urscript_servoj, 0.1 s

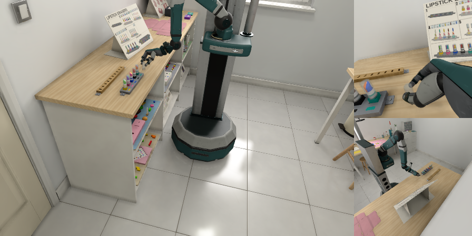R joints 69 46 136 -64 63, 276 -451 840, 71 -34 -62, -41 -91 3, 8, tips 16 30 124, 16 62 126, 6 44 66. Torso joints 619. Base. Camera 1639 -21 1526, -78 -11 -62, -19 98 6
servoj([1.1989, 0.8075, 2.3734, -1.1157, 1.1046])
rq_move(235)
set_thumb([0.016, 0.030, 0.124])
set_index([0.016, 0.062, 0.126])
set_middle([0.006, 0.044, 0.066])
set_torso([0.619])
set_base([0.000, 0.000, 0.0000])

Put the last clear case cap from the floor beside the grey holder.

servoj([1.1983, 0.8111, 2.3718, -1.1174, 1.1049])
rq_move(234)
set_thumb([0.016, 0.029, 0.124])
set_index([0.016, 0.063, 0.126])
set_base([0.000, 0.000, 0.0002])
